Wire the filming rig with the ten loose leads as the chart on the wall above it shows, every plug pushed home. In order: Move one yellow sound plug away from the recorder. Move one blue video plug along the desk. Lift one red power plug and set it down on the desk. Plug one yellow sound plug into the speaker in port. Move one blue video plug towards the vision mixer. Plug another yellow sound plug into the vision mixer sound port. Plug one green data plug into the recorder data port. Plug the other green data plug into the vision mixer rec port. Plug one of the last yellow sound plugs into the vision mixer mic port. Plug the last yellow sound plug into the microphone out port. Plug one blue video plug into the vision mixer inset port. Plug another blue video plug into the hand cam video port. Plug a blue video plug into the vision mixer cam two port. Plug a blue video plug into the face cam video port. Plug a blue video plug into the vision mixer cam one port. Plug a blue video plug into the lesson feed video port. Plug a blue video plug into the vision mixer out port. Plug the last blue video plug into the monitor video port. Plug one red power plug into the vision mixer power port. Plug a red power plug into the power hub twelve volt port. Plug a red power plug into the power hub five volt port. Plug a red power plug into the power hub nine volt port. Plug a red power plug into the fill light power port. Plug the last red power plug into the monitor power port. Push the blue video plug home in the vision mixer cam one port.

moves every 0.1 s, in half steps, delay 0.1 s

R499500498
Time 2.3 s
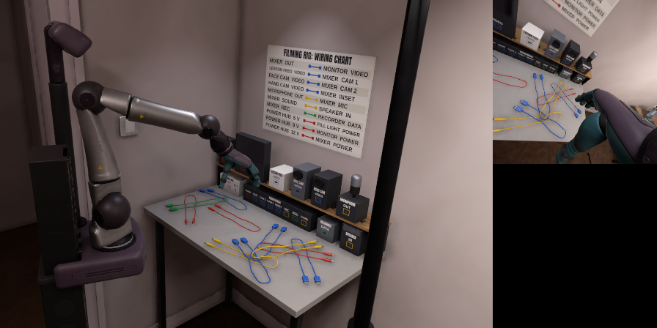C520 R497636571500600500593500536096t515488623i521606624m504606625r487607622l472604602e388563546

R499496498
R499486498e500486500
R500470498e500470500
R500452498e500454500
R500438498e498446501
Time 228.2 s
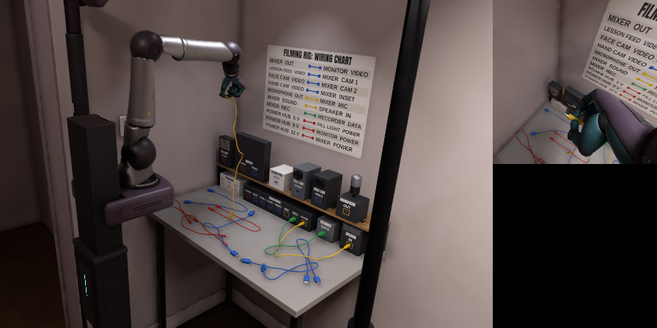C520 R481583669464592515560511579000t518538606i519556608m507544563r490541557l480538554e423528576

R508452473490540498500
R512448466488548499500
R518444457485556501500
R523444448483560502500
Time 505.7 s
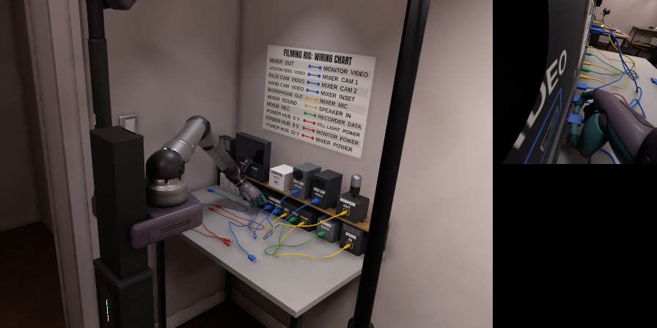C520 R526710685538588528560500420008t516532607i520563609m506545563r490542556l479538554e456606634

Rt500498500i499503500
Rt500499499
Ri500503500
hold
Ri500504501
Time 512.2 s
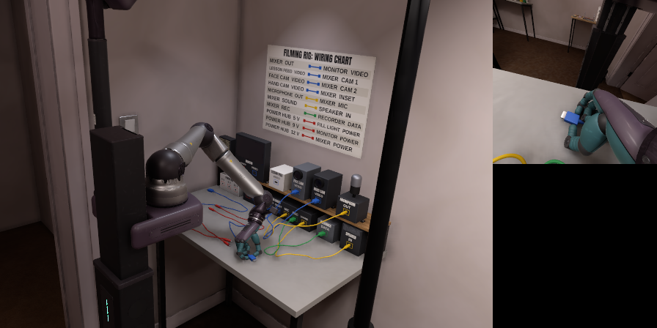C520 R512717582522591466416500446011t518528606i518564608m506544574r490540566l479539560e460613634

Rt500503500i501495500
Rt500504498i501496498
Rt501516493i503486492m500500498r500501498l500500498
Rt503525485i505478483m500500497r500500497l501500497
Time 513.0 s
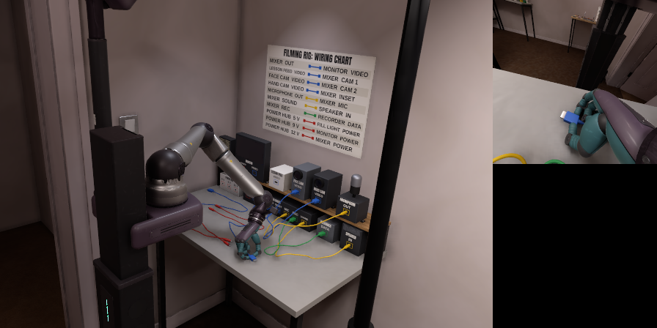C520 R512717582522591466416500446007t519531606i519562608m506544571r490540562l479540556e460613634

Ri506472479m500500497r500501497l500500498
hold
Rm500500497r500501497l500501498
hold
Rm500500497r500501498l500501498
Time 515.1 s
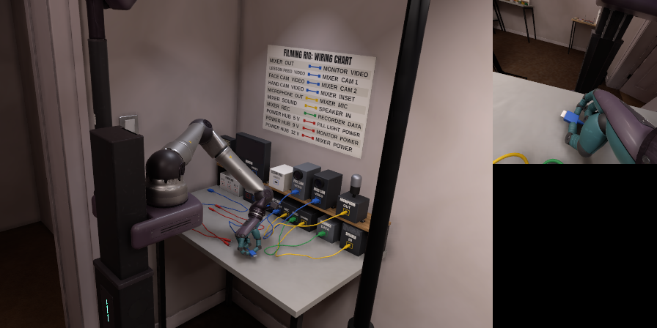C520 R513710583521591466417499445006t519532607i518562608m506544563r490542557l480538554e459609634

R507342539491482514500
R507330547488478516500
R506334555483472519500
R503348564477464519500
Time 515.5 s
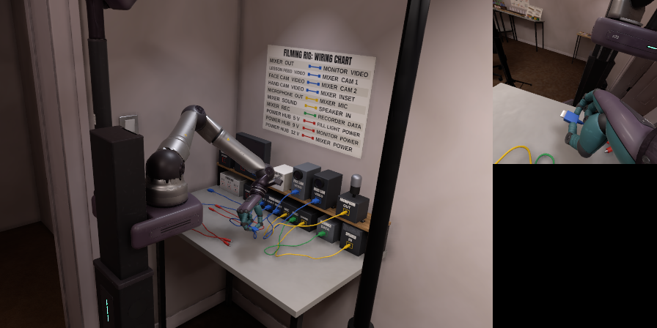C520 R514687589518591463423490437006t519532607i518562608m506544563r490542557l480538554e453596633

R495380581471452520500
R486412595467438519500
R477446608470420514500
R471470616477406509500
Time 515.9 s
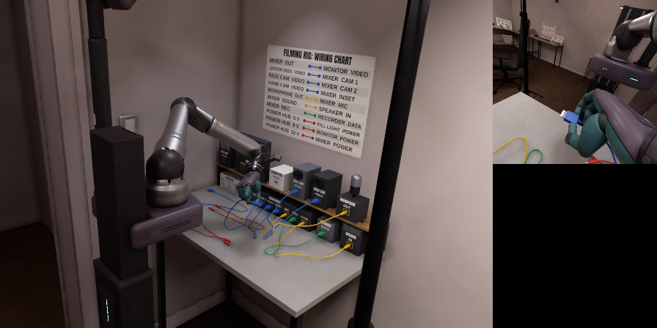C520 R513668601520587455443473422006t519532607i518562608m506544563r490542557l480538554e443589632

R466488617493392503500
R466500617510384500500
R477510616528382504500
R495518616537384509500
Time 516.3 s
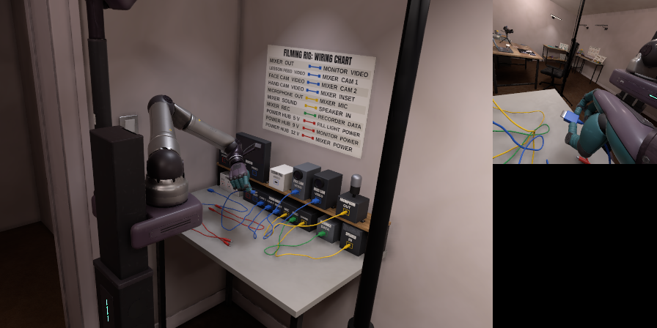C520 R509667622542587475502471404006t519532607i518562608m506544563r490542557l480538554e417585627

R523528620542396514500
R548538626539410517500
R572544630535426518500
R585546627529438517500
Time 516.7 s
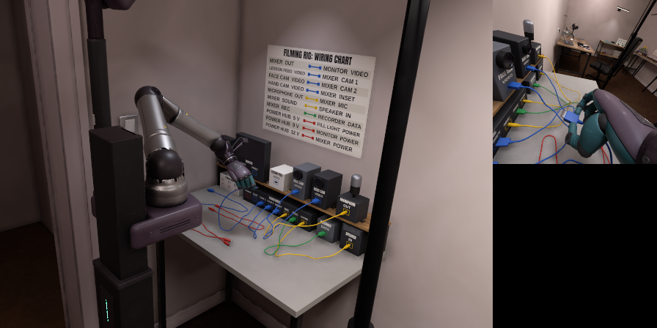C520 R513671640539592510547490412006t519532607i518562608m506544563r490542557l480538554e413578623

R587540613523452514500
R579530594518464510500
R559518565513478507500
R540510540507488504500
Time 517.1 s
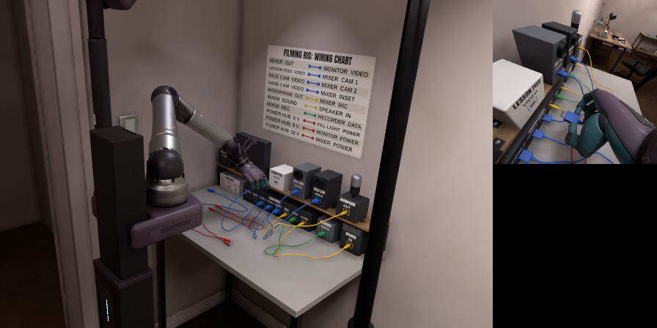C520 R524678659526592529568504427006t519532607i518562608m506544563r490542557l480538554e426578626

R522504520
hold
hold
hold
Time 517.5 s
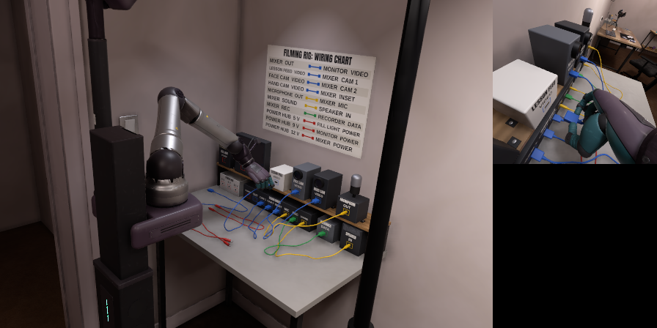C520 R528679663524592532570506429006t519532607i518562608m506544563r490542557l480538554e432579628

R503498497
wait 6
R507496504
R514496509502500499500
R526496520503500497500
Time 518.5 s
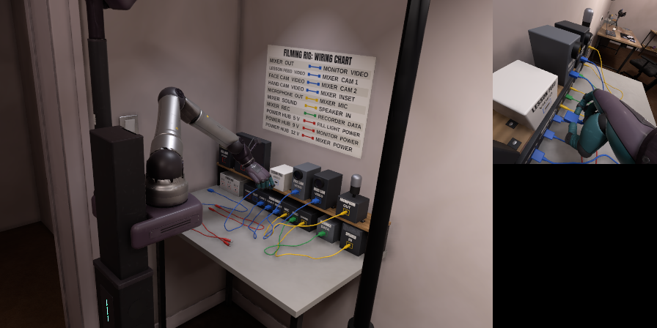C520 R529678663524591532570506429006t519532607i518562608m506544563r490542557l480538554e433579628

R532496528
R532496528503502497500
R528496523
R519496515502504499500
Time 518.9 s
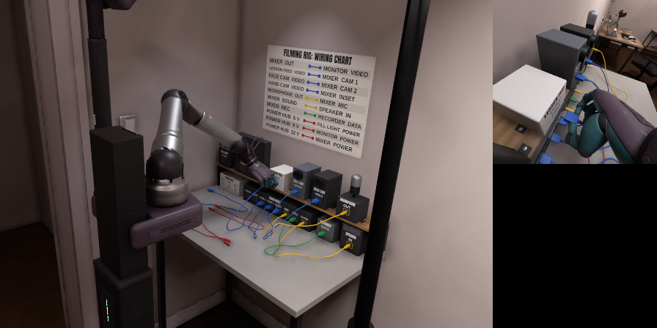C520 R533678667526591533570506429006t519532607i518562608m506544563r490542557l480538554e436581629

R512498509
hold
hold
hold
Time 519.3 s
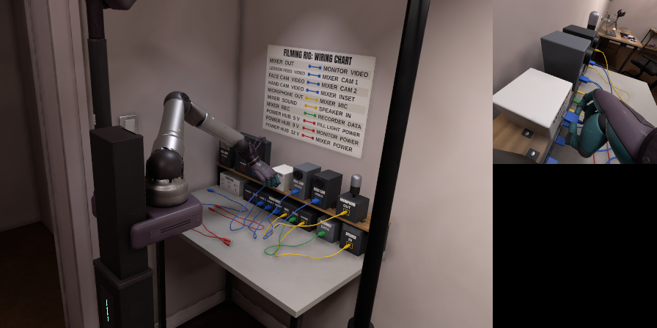C520 R535678669527590533569506428006t519532607i518562608m506544563r490542557l480538554e438583630

hold
R503496503500506500500
R504496507500512500500
R510494511500518500500
R513494515502518500500
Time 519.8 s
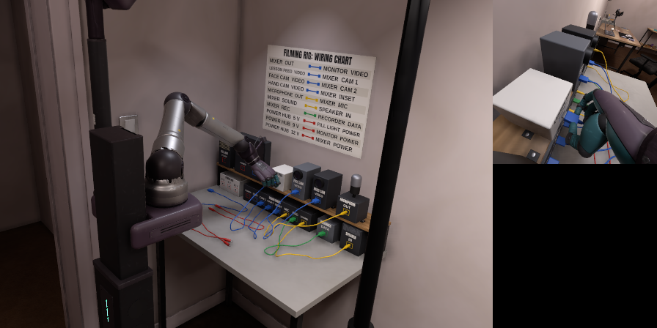C520 R535678669528591532567506426006t518532607i518562609m506544563r490542557l480538554e438584630

R515492516502514500500
R515492516
R513492513502504500500
hold
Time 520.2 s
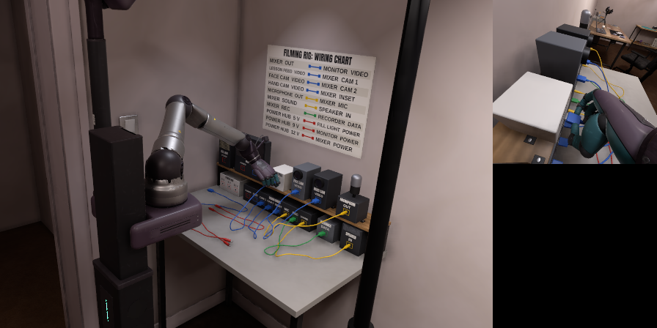C520 R536678670530591530560506421006t514533606i518563609m506544563r490542557l480538554e439587631

R510494511
hold
hold
hold
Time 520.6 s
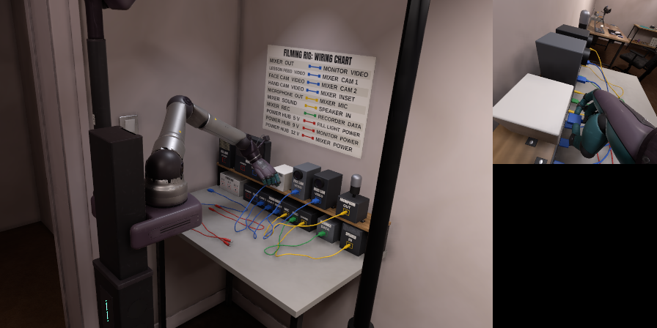C520 R537677670530591529559506420005t513533606i518563609m506544563r490542557l480538554e440587631

R508496510
R509498512
hold
R509498512
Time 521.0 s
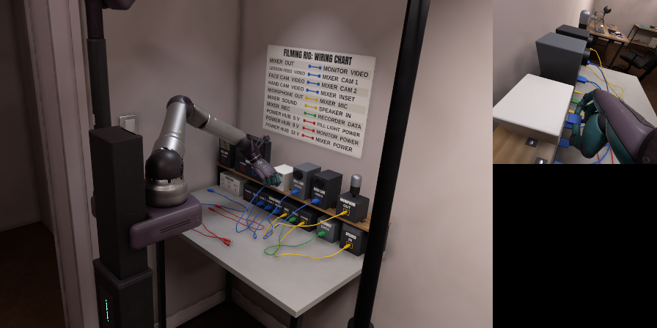C520 R537677671530591529559506420005t512534606i518563609m506544563r490542557l480538554e440587631

hold
hold
R509500512
hold
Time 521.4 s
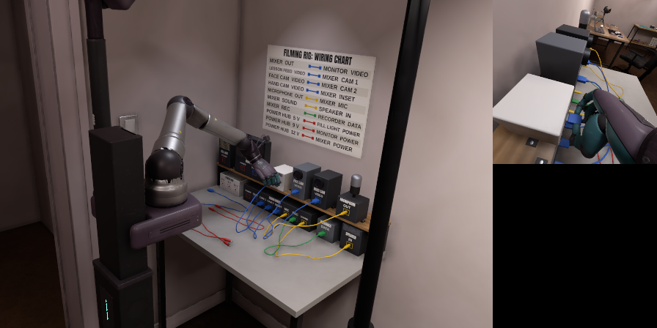C520 R537677671530591529559506420005t512534606i518564609m506544563r490542557l480538554e440587631

R509502512
hold
hold
hold
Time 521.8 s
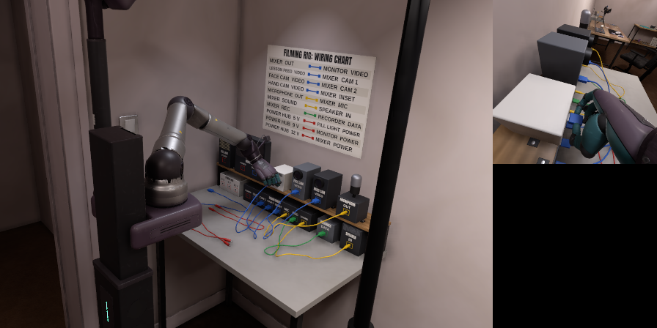C520 R538678671530591530559506420005t512534606i518564609m506544563r490542557l480538554e441588632

R503500503
R500500498
R499498496500500500500
R499498494
R499498494
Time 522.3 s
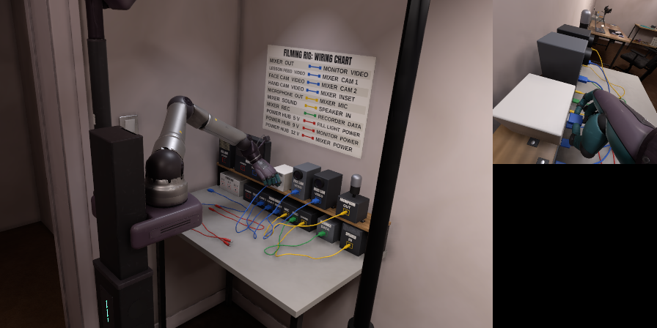C520 R538678671531590530560506420005t513534606i518563609m506544563r490542557l480538554e440587632

hold
hold
hold
Rt504514493i502483491l499500500
Rt499500500i500499500l500500501
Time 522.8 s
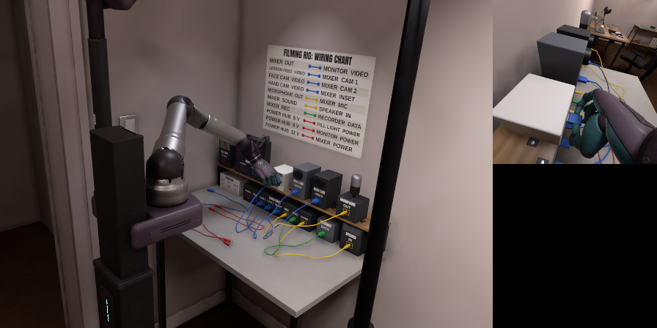C520 R537678671531590530560506420005t513534606i519563609m506544563r490542557l480538554e440587631

Rt500498500i500502500l501500500
Rt500496501i501505500l501500500
Rt501494500i500506499m500500503r500499502l500500501
Rt503494501i499504499m500500506r500500504l500501503
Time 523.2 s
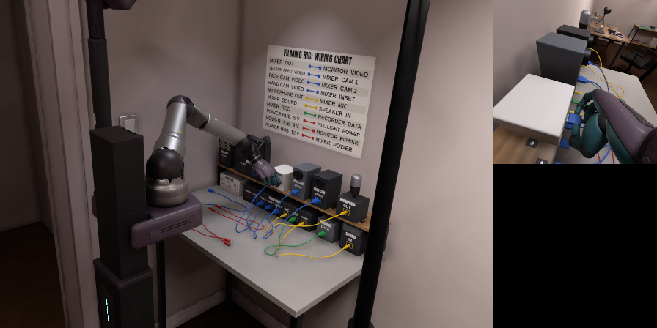C520 R538678671531591529559506420008t512531606i518565609m506544563r490542557l479538554e440587631

Rt504497500i499501499m500500506r500499503l500500503
Rm500500506r500499506
R499498498i500499499m500500505l500500502
Rm500500504r500499505
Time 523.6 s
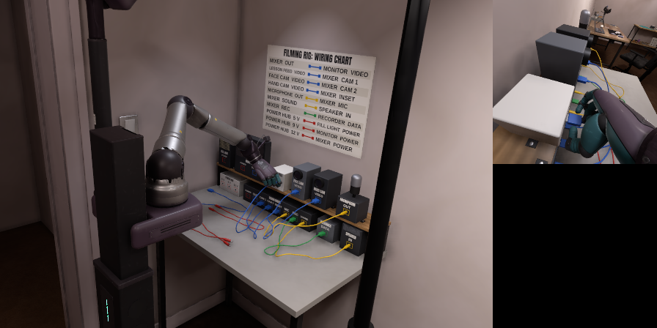C520 R538678670531591529559506420015t516526607i517569608m506544570r490541561l479538557e440587631

hold
Rl500501501
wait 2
R497500495500498500500
R496500493498496500500
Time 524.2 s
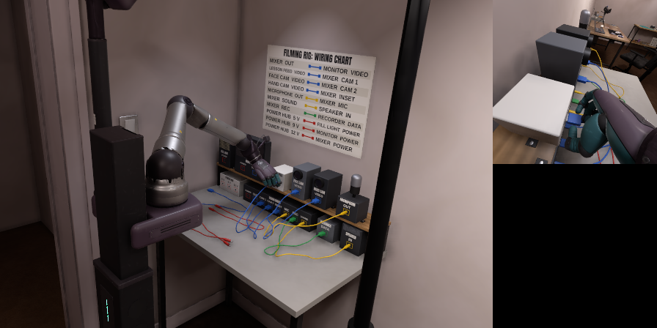C520 R537678671531591530559506420015t517526607i517568607m506544574r490540566l478539559e440587631

R490500489496494499500
R487500487495490497500
R483502484493488496500
R483502484493486496500
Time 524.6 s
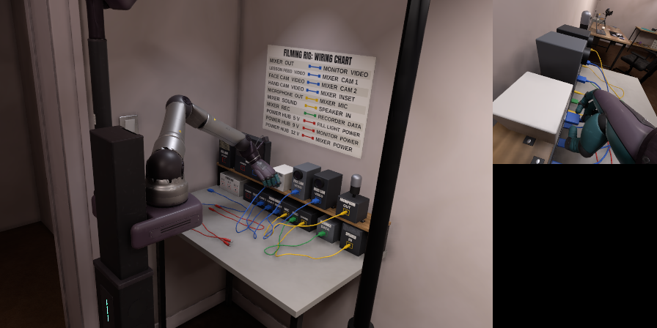C520 R536678670530591529562505421015t517526607i517568607m506544574r490540566l478539559e438587631

R485502484
R491500488497492497500
hold
hold
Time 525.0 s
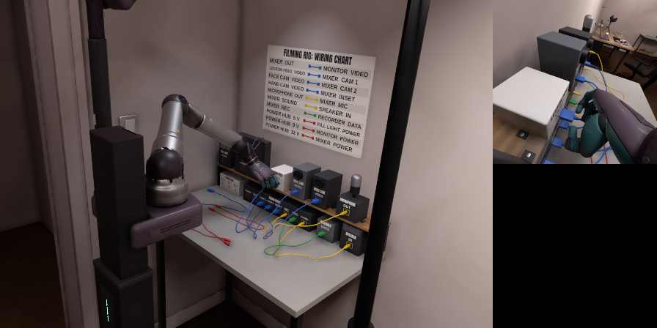C520 R534679668530591528566501425015t517526607i517568607m506544574r490540566l478539559e435586631

R499498496
hold
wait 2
Rt501505500i500495500
hold
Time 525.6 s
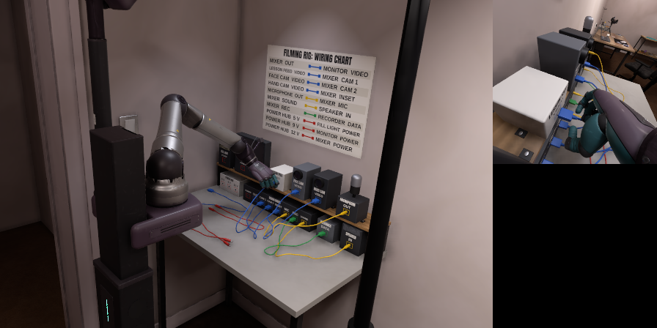C520 R534679667530591528567500426014t517526607i517568607m506544574r490540566l478539559e434586631

hold
Ri500495500
Rt500501500i501495500
Rt500501500i501495500
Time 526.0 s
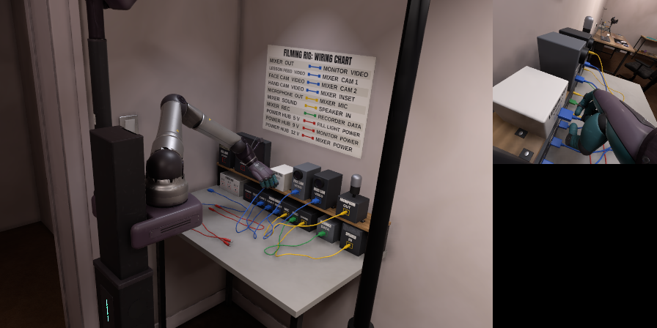C520 R534678667530591528567500426006t518531607i518562608m506544574r490540566l478539559e434586631

Rt500503500i501495500
Rt500503500i500495500
Rt500504500i500495500
Rt500503500i500495500
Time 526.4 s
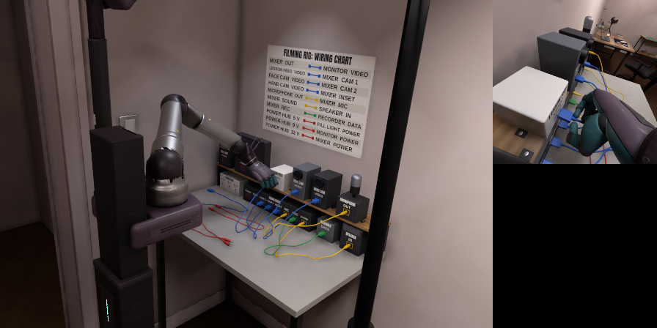C520 R534678667530591528567500426001t518534607i519556608m506544574r490540566l478539559e434586631

Rt500503500i500500499
Rt500502498i501496498
Rt502513491i503486491m500500498r500501498l501501498
Rt503521485i505479485m500500497r500500497
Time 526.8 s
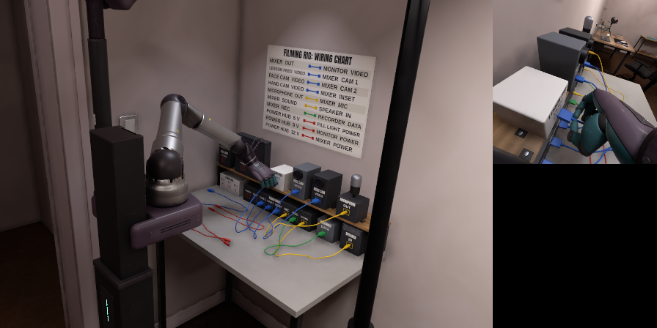C520 R534679667530591528567500426000t518536606i519554608m506544574r490540566l478539559e434586631

Rt504524482i506477481m500500497l501500497
Rt503520487i505481486m500500497r500500497l500500498
Rt502517490i504483489m500500497r500500497l500500498
Rm500500497l500500498
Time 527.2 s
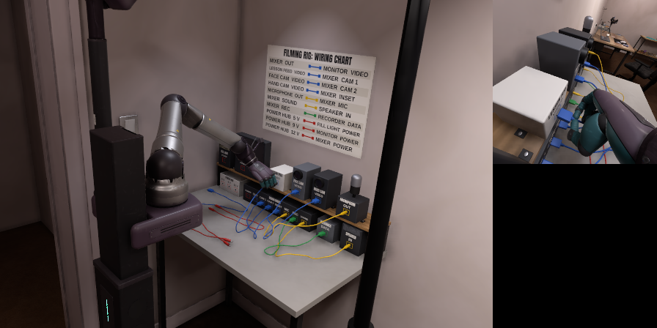C520 R534679667530591528567500426000t518538605i519552607m507544570r491540562l479540556e434586631

Rt502518489i504482488m500500497r500500497l501501498
Rt503521486i505480485m500500497l500501498
Rt503523483i505478482m500500497r499500497l500501498
Rt504526481i506476480m500500497r499501498l500500498
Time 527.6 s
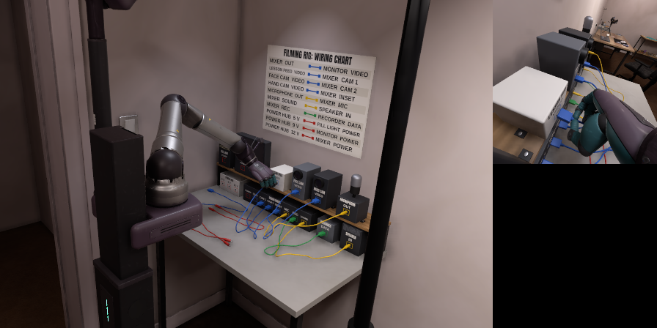C520 R534678667530591528567500426000t518538606i519552607m507544566r491540559l479541554e434586631

Rt504527479i506475478l500501498
Rm500501498r500501499
Rr500501499
R502498500
R504498501
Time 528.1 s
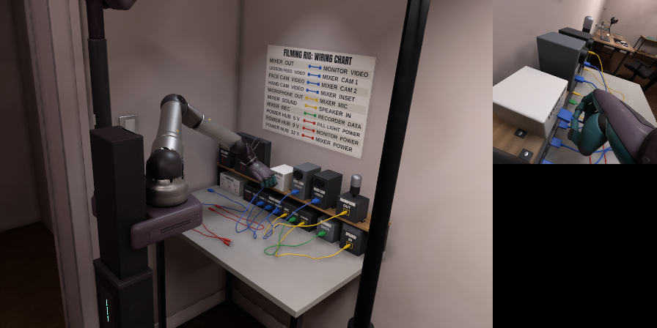C520 R534679667530591528567500426000t518539606i519553608m507545563r490541557l478542551e434586631

R507496506r500501499
R510496509
R514494511
R513494513
R512494511
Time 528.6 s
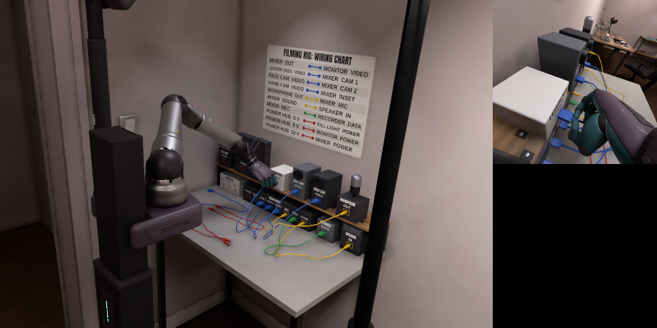C520 R534678668530591527567500426000t517539606i519553608m507545563r490542556l478542551e435586631

R510494511500498500500
hold
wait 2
R503496503
R499498496500500500500
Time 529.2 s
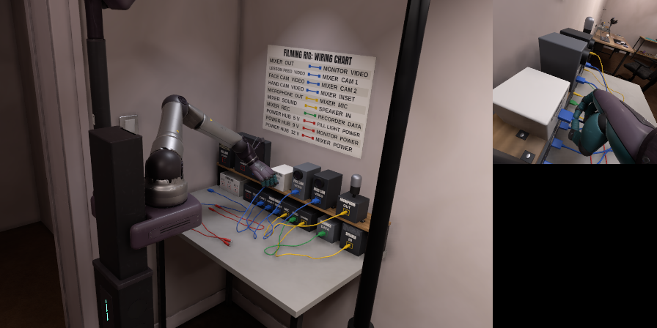C520 R535678668530592527567500426000t517539605i519553608m507545563r490542556l478542551e436587631

R496498493
R494498490
hold
hold
